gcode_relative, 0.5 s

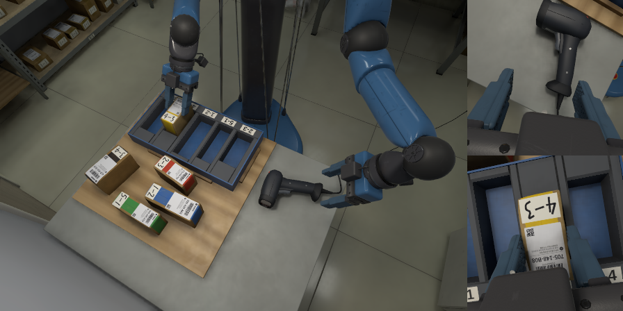R 366 -212 941, 47 -17 -87, -34 -94 0, 48. L 588 226 986, -2 -50 -87, -100 4 0, 70. Base. Camera 848 59 1604, -45 -10 -89, -15 99 -4

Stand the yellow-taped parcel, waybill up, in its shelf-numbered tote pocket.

T1 G91 G1 X-0.3 Y0.9 Z-25.3 A0.0 B0.0 C0.0 S38.8
